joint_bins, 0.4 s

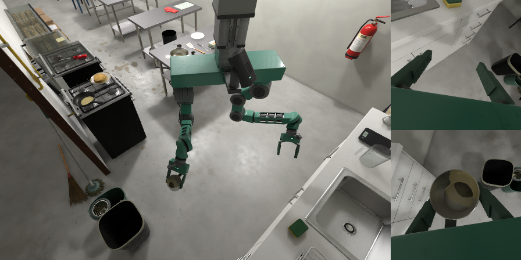R joints 4 -37 51 108 15 -100 -128, 457 -336 1107, 58 -32 -75, -49 -87 -1, 80. L joints 63 -44 36 117 90 -117 153, 300 416 1047, 74 -24 -63, -26 -96 6, 104. Torso joints 414. Base. Camera 880 -226 2154, -61 3 -79, 8 100 -2

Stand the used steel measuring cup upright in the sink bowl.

128 128 128 128 128 128 128 167 128 128 128 128 128 128 128 255 128 168 224 166
